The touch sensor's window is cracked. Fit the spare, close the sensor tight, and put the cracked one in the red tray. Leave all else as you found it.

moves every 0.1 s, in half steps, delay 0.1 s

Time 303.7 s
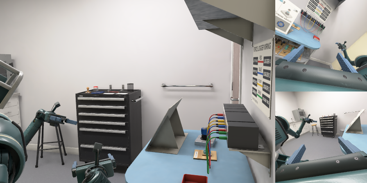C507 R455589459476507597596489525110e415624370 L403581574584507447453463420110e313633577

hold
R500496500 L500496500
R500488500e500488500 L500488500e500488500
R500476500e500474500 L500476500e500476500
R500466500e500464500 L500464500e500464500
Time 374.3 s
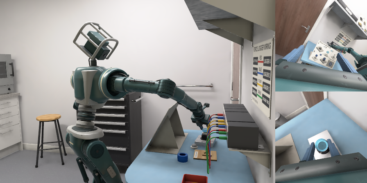C507 R604612624541576549577500436041e534537549 L470536740589507456461463416110e381588734

R500510500
R500510500
R500508500
R500508500
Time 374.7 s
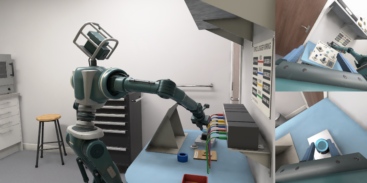C507 R604614624541577549577500436041e534537550 L470536740589507456461463416110e381588734

hold
hold
hold
R500504500500500500519
hold
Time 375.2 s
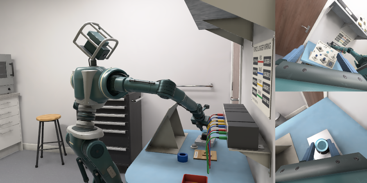C507 R604614624542576550577500436041e534538550 L470536740589507456461463416110e381588734

R500502500
hold
hold
hold
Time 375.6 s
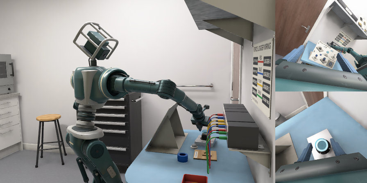C507 R604615624541576550577500436060e534538550 L470536740589507456461463416110e381588734

R499492498496498502500
R497478497491492504500
R486468486486488508500
R466466464484486509500
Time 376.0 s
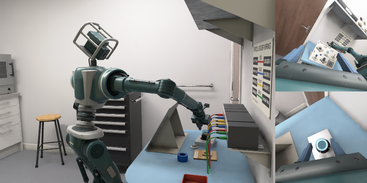C507 R602610622536581546580498441060e534536549 L470536740589507456461463416110e381588734

R451480445486488508500
R441498436486488508500
R437516433487486510500
R438528435487486510500
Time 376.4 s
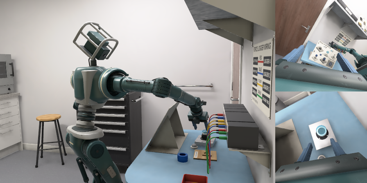C507 R592609610528587541585497448060e526535539 L470536740589507456461463416110e381588734

R442540440487486510500
R447548446487486510500
R458550461487486510500
R477542481487486510500
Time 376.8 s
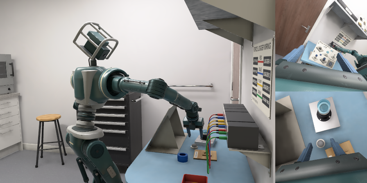C507 R580620598517592534591499458060e521535534 L470536740589507456461463416110e381588734

R491528495490490508500
R497514499495494504500
hold
hold
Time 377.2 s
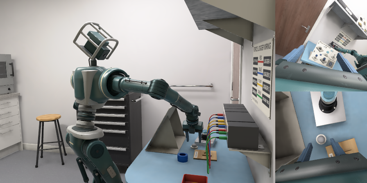C507 R579622598513594532592500462060e523536536 L470536740589507456461463416110e381588734

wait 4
R502512506
R505524511
R504532514
R505532513
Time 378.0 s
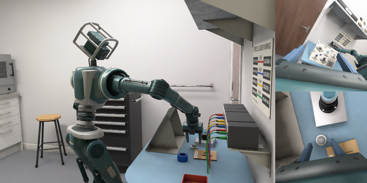C507 R580627600513594532592500462060e525537538 L470536740589507456461463416110e381588734

R504530509
R505526507
R502516506e512498512
hold
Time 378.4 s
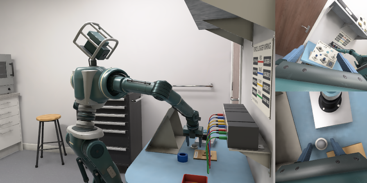C507 R581632602513594532592500462060e528538542 L470536740589507456461463416110e381588734

hold
R497500499500500500495
hold
R500500500
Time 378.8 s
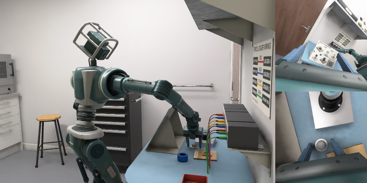C507 R581632602513594532592500462055e528537542 L470536740589507456461463416110e381588734

R502500499500500500495
hold
R500500500500500500495
hold
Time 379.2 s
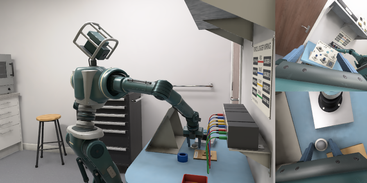C507 R581632602513594532592500462045e528537542 L470536740589507456461463416110e381588734

R498500501500500500495
R500500500
R500500500500500500495
hold
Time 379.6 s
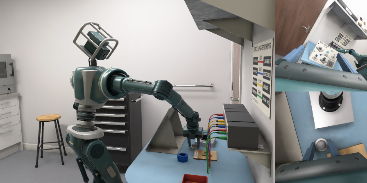C507 R581632602513594532592500462041e528537542 L470536740589507456461463416110e381588734

R500500500500500500495
hold
hold
R503484501500508500504
R503466501498518501500
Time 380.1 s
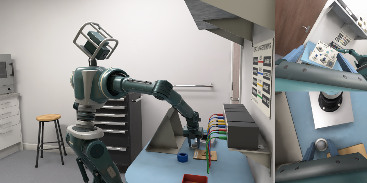C507 R581631602514594531591500460040e528537542 L470536740589507456461463416110e381588734

R507442506498522501500
R513428510498522501500
R524422522500522500500
R534426534500522500500
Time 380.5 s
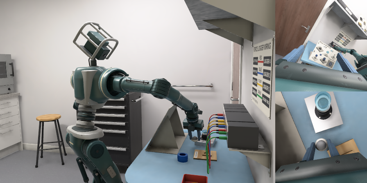C507 R584617604518594528584500445040e526535539 L470536740589507456461463416110e381588734

R545436546500522500500
R555450553500522500500
R559472558500522500500
R555492555500522500500e544494564
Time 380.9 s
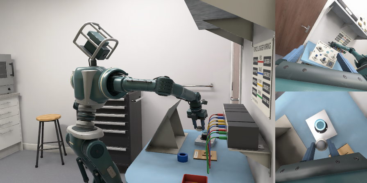C507 R595606615522594525574500433040e533533548 L470536740589507456461463416110e381588734

R540510540501522497500e532496550
R524516522501520497500
R510512509
R503506503
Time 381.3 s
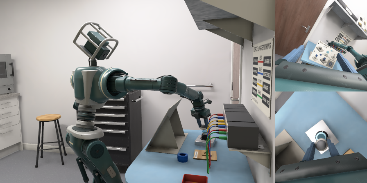C507 R601609621526594522564500423040e538533556 L470536740589507456461463416110e381588734

hold
R500500500
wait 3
R507502506
R516504513500502500500
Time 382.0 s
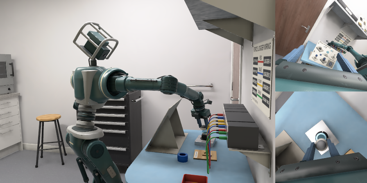C507 R601609621526594522565500424040e538533557 L470536740589507456461463416110e381588734

R520504516
R518504512
R509502507
R503502503
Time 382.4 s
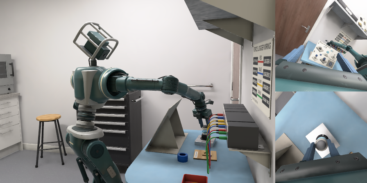C507 R605610623526594522564500423040e540534561 L470536740589507456461463416110e381588734

R501504502
R500506500
R500508500
R499508498
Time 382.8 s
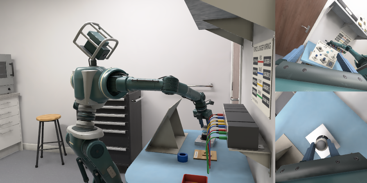C507 R605611624526594522564500423040e540534561 L470536740589507456461463416110e381588734

R500508500
R500508500
R500506500
hold
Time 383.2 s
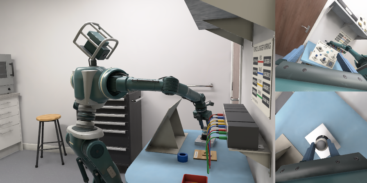C507 R605612624526594522564500423040e540535562 L470536740589507456461463416110e381588734

hold
R499502498500500500520
hold
hold
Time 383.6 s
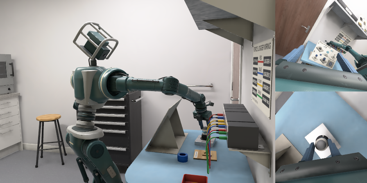C507 R605613623526594522564500423058e540535562 L470536740589507456461463416110e381588734

hold
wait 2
R501492502
R501474502
R494460492497492499512
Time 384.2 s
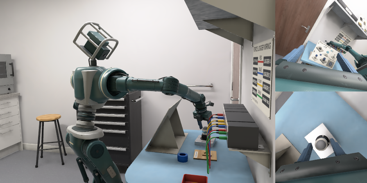C507 R605611624526594522564500423060e540534561 L470536740589507456461463416110e381588734

R484454478491480499500
R470464460487472501500
R459484448487468501500
R455502439487466501500
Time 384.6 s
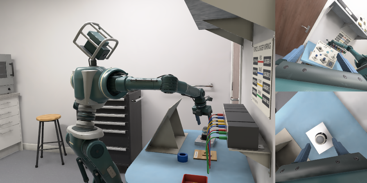C507 R599603616523595519577494436072e536532553 L470536740589507456461463416110e381588734

R454510437487468501500
R453512439487468501500
R452516438487468501500
R452518438488468503500
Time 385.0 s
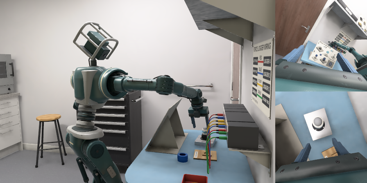C507 R590605605519597516589490455072e529533542 L470536740589507456461463416110e381588734

R453520439488468503500
R454520441489468505500
R453520439489466505500
R454520437489466505500
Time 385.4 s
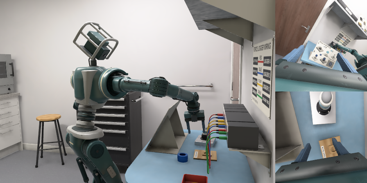C507 R580609592514598512597489478072e520534533 L470536740589507456461463416110e381588734

R455520439491468504500
R453522439491468504500
R454522441491466504500e453506470
R453522439492466506500e454510474
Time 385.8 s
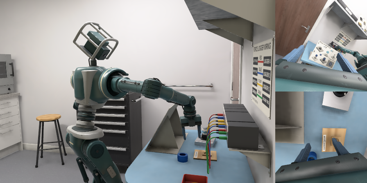C507 R571614579509599508599490503072e511535526 L470536740589507456461463416110e381588734

R455522439492468506500
R455524439492466506500
R453524439492466506500
R458520446493466505500
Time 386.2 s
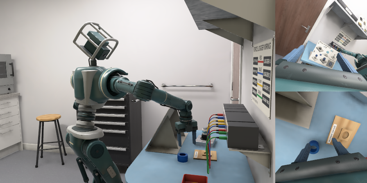C507 R561618566504600503596495528072e502535521 L470536740589507456461463416110e381588734

R468516459494466507500
R480510474496474506500
R493504488497488503500
hold
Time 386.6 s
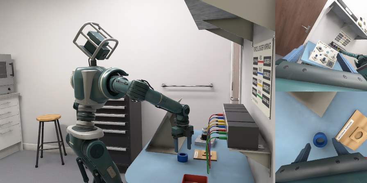C507 R555621558500600500588500548072e499534520 L470536740589507456461463416110e381588734

hold
hold
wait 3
R500514500500500500492
R498528501e509506505
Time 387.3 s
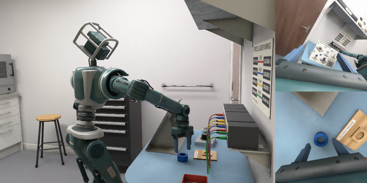C507 R555621558500600500588500547072e499534520 L470536740589507456461463416110e381588734

R498538501
R501538502
R499534498
R499528498
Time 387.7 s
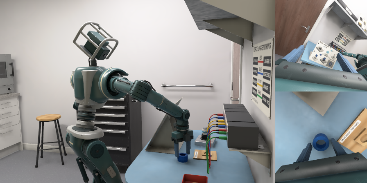C507 R555629558500600500588500547064e503535522 L470536740589507456461463416110e380588734

R500516500
R500506500
hold
R500500500500500500460
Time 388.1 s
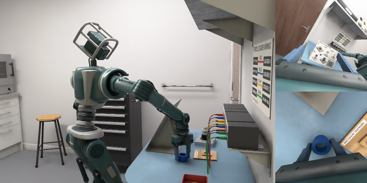C507 R555632558500600500588500547064e504535522 L470536740589507456461463416110e380588734

R500500500500500500460
R500500500500500500460
R500500500500500500460
R500500500500500500490
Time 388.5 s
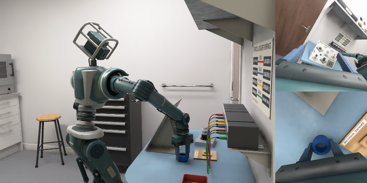C507 R555632558500600500588500547053e504535522 L470536740589507456461463416110e381588734

R500500500500500500490
R500500500500500500490
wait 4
R501482502500488500500
R505462507500478500500
R513440516500474500500
R523426529500474500500
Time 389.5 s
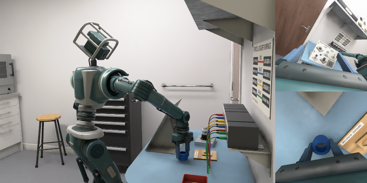C507 R556627559500600500583500556053e502535521 L470536740589507456461463416110e381588734

R539424547500472500500
R551432561500472500500
R560442570500474500500
R561454574500474500500
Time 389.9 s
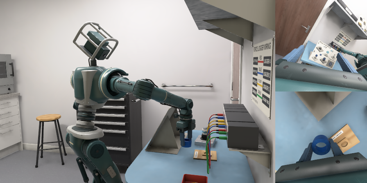C507 R565612569500600500570500572053e510534526 L470536740589507456461463416110e381588734

R565464577500474500500
R569470582500474500500
R569476582500474500500
R569480582500474500500e569486577 Le498500501
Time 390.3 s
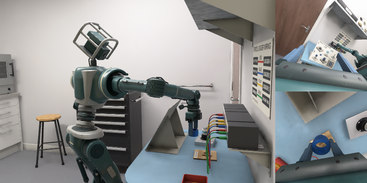C507 R578604586500600500555500584053e526533539 L470536740589507456461463416110e380588734

R570484584501474497500e565484583
R571486583501474497500e559486590
R569494582500472500500
R568498580499472498500
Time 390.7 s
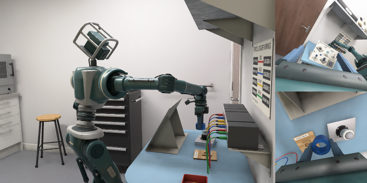C507 R593601603500600500538500593053e539531558 L470536740589507456461463416110e380588734

R565504579499474498500
R558508571499474498500
R544512553499474498500
R528512532501476497500
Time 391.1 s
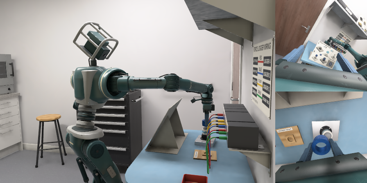C507 R607603620500600500516500599053e545533580 L470536740589507456461463416110e380588734

R515508515502484499500
hold
hold
hold
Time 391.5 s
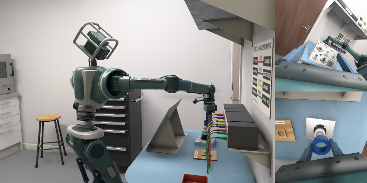C507 R609604623500600500509500600053e546535583 L470536740589507456461463416110e380588734

hold
hold
hold
R487502501
R475504502
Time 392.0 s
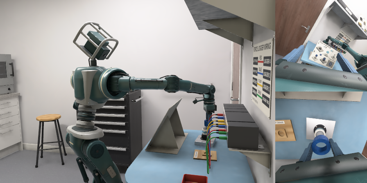C507 R607604623500600500509500600053e546535582 L470536740589507456461463416110e380588734

R477510501
R483518501
R491524499
R497524499
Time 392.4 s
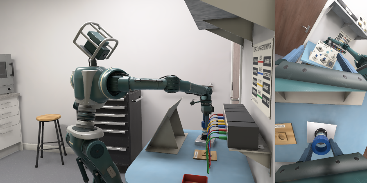C507 R604607623500600500509500600053e545535579 L470536740589507456461463416110e380588734

R500520500
R500520500
R500518500
R500518500
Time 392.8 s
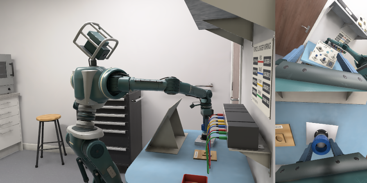C507 R604612623500600501510499600053e545537579 L470536740589507456461463416110e380588734

R500518500
R498524501
R497528499
R502518499
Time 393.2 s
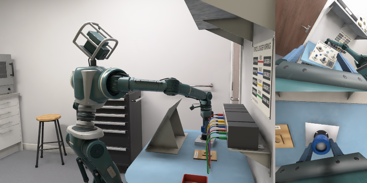C507 R604615623500600500509500600053e545539580 L470536740589507456461463416110e380588734

R502506499
hold
hold
R502506499500544500500
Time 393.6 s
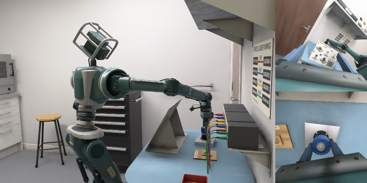C507 R604615623500600500512500599053e545539581 L470536740589507456461463416110e380588734

R502506499500588500500
R500506500500608500500
R500506500500612500500e501494502
R500504500500612500500
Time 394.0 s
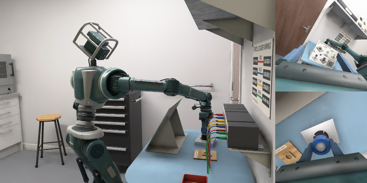C507 R604615623500600500572500570053e545538581 L470536740589507456461463416110e380588734

R500504500500612500500
R500504500500610500500
R500504500500610500500
R500504500502612499500
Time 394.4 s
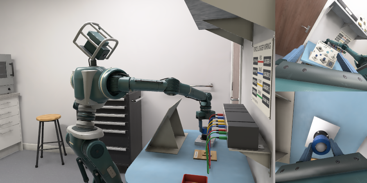C507 R604615623500600500599500487053e545538581 L470536740589507456461463416110e380588734

R498504501502612499500
R498504501500612500500e502494504
R498504501500612500500
R498504501500610500500
